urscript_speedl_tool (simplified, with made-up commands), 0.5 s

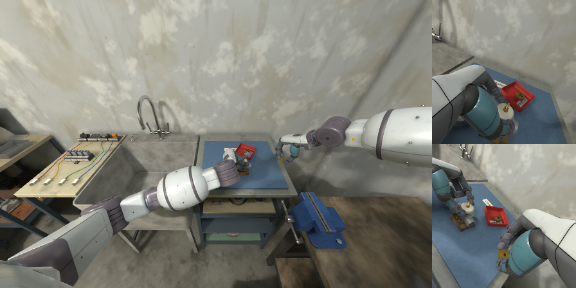R 334 496 508, -1 100 0, -41 0 91, 17, tips 22 40 153, 34 76 154, 9 79 154. L 141 548 544, 66 65 37, 49 0 -87, 24, tips 23 -28 153, 22 -89 155, 9 -56 81. Camera 655, 0 62 78, 100 0 0

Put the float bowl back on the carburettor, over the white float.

right: speedl(in_tool([0.000, 0.000, 0.000, 0.00, 0.00, 0.00]), a=5)
right: rq_move(251)
right: set_thumb([0.000, 0.000, 0.000])
right: set_index([0.000, 0.000, 0.000])
right: set_middle([0.000, 0.000, 0.000])
left: speedl(in_tool([0.012, -0.004, -0.066, 0.00, 0.00, 0.00]), a=5)
left: rq_move(176)
left: set_thumb([-0.002, 0.022, 0.000])
left: set_index([-0.003, -0.021, 0.000])
left: set_middle([0.000, 0.002, 0.014])
